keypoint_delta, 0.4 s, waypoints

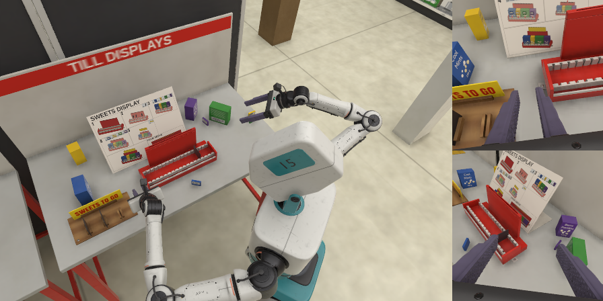R 133 948 962, -80 57 18, 22 0 98, 100. L -317 1142 659, -41 64 65, 84 0 54, 28. Base. Camera 2108, 4 79 61, 100 -5 0

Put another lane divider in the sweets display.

R500500500 L392504398500499499500499499
